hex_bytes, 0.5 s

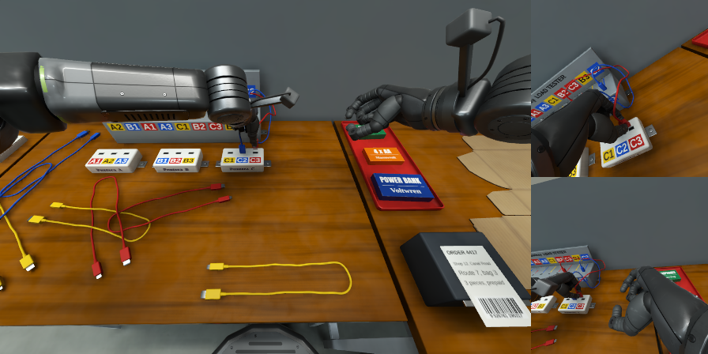R 157 232 330, -69 70 16, 22 -1 98, 15, tips 17 26 106, 17 68 108, 6 43 74, -10 40 66, -22 39 60. L -31 340 416, 9 99 8, 4 7 -100, 0, tips 16 -38 125, 16 -57 126, 7 -45 63, -10 -43 56, -22 -42 51. Base. Head 0 36. Camera 422, 0 77 64, 100 0 0

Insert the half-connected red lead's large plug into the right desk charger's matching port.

800800800800800800D848008008008008008008008008008008008008008008007F380E8AB7FF7E77F1FF77EE7F07F5800800800800800800800800800800800800800800800800800
